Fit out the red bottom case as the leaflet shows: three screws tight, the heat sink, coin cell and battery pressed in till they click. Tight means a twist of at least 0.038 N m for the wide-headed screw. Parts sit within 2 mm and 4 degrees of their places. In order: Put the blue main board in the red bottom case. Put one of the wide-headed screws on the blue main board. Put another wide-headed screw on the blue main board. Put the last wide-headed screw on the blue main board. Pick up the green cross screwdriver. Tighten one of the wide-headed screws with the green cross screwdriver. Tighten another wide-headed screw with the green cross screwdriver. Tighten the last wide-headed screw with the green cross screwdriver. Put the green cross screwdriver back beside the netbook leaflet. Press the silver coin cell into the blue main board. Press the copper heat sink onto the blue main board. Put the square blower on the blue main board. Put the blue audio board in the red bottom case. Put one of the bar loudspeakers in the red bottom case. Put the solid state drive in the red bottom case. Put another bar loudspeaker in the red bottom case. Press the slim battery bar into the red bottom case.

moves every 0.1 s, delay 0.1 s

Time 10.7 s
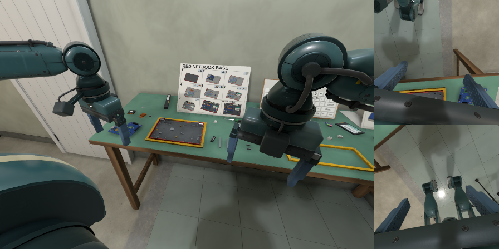C537 R538568299500600500587500450110e601523260 L444573334499600500413499550110e385515289 E529536

hold
L500500501
L500500504502500499500
L501501510504501498500
L501501517506502498500
L501501524509502497500
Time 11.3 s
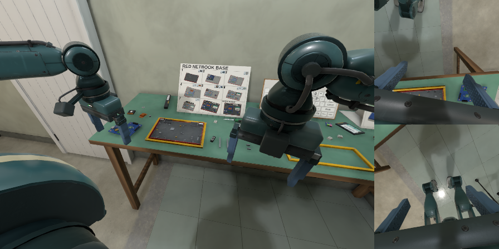C537 R538568299500600500587500450110e601523261 L444574336501600503414499550110e384516289 E529536

L500500531513503496500
L500498537516504495500
L499496543518505495500
L498494549520506496500
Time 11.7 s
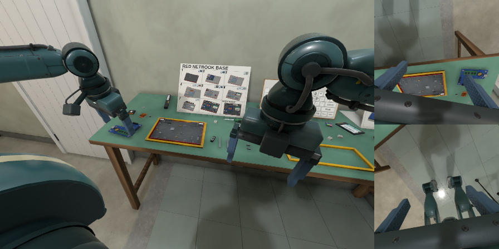C537 R538568299500600500587500450110e601523261 L444574349507598520416495554110e384518289 E529536

L496491553523508498500
L494488556526509500500e497513503
L493483557528511501500e497515503
L492479557530512503500e498514503
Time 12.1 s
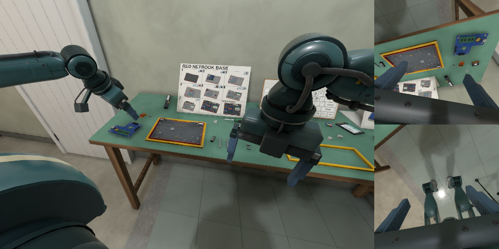C537 R538568299500600500587500450110e601523260 L443570371515586549422479559110e383523290 E529536

L491476556532513507500e498513503
L492473552533515510500e499514505
L494471547534516514500e500513506
L498471541535518517500e500515506
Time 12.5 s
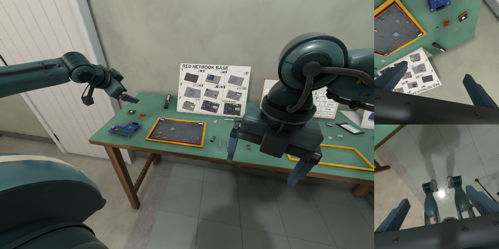C537 R538568299500600500587500450110e601523260 L440560395522558579438446557110e382529292 E529536

L503474533535519521500e501517508
L508476525535520524500e502516509
L515481517534522528500
L520487510533522531500
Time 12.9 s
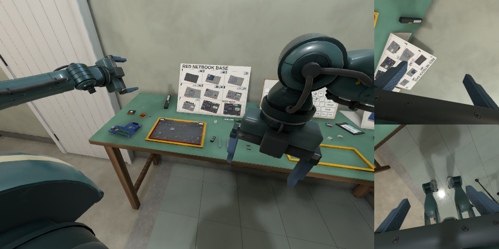C537 R538568299500600500587500450110e601523260 L441549410536521591473409532110e383536296 E529536

L523493504533522533500
L526500499532523535500
L527508494531523537500
L526518490529523538500
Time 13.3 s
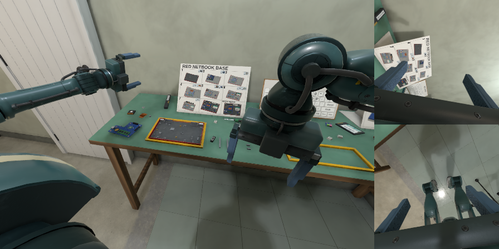C537 R538568299500600500587500450110e601523260 L451546412561502579524404484110e385541301 E529536

L523526488527524538500
L519534487525524538500
Re500500499 L513539488523524538500e510503514
L505542488521524539500e510500514
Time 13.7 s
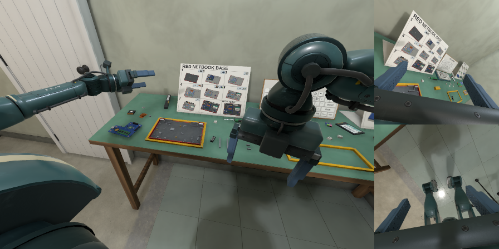C537 R538568299500600500587500450110e601523260 L461556407582514556554446435110e389545307 E529536

L498546487520527542500e510499515
L489548489515526539500e510499514
L481544491511524536500e511499513
L474539492509522535500e509498511
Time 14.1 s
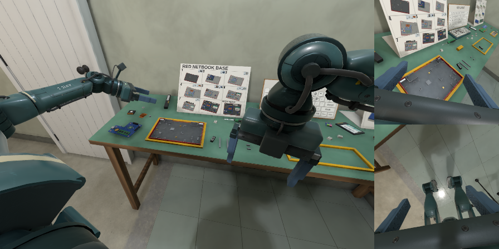C537 R538568299500600500587500450110e601523260 L460575402581549534540497409110e393545312 E529536

L468534493506521533500e509496510
L464528494503519531500e509495510
L462522495501517529500e509494509
Re499499500 L461516495500516527500e509494508
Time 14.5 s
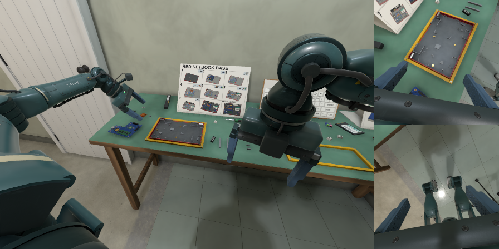C537 R538568299500600500587500450110e601523260 L447591399557580518505519402110e397544317 E529536

L461510495498514525500e508495507
L463505496497511522500e508494506
L467501496497509520500
L470498497497507517500
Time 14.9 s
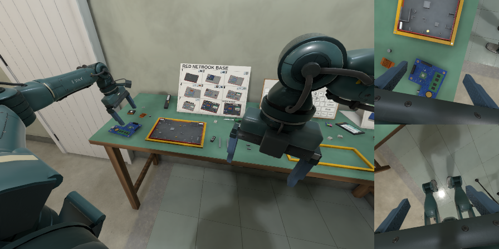C537 R538568299500600500587500450110e601523260 L430595397526596507477514404110e401541320 E529536

L475497497497506514500
L479497497497505511500
L484497497497503508500
L490497498498502506500
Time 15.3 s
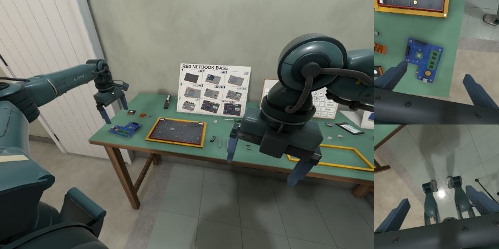C537 R538568299500600500587500450110e601523260 L418594396505600502466504406110e402539321 E529536

L495498500
L499500500
hold
hold
